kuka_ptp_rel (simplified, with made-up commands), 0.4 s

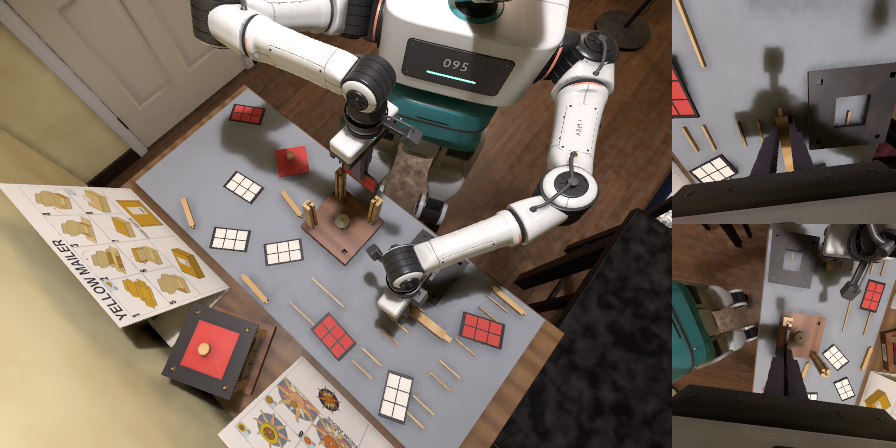R joints 119 36 -93 112 -63 94 10, 368 -123 236, 0 0 -100, 91 -41 0, 3. L joints 91 3 -104 57 -95 87 -56, 575 71 31, 9 24 -97, -93 36 0, 19. Torso joints 373. Base. Camera 717 -52 894, -32 -12 -94, -31 95 -1

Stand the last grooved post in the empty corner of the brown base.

R: PTP_REL {A1 0.88, A2 -0.28, A3 0.81, A4 -1.05, A5 1.13, A6 1.25, A7 -0.27}
R: GRIP(0.0)
L: PTP_REL {A1 1.08, A2 3.59, A3 4.09, A4 1.33, A5 4.06, A6 0.13, A7 -3.46}
L: GRIP(10.2)
